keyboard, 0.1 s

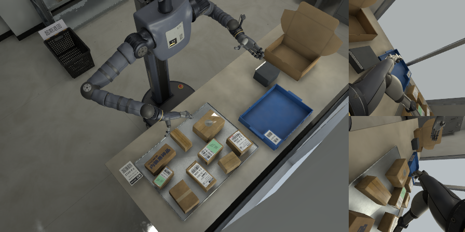R -30 1261 605, 42 76 -49, 75 1 66, 96, tips 15 -36 106, 21 130 107, 4 130 108, -13 130 104, -30 123 86. L 373 1140 1005, -16 3 -99, -95 -28 14, 96, tips 15 36 106, 21 -130 107, 4 -130 108, -13 -131 105, -30 -123 86. Base. Camera 1426, -4 88 47, 100 4 0

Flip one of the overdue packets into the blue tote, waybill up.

R> a1 f1 w2 i1
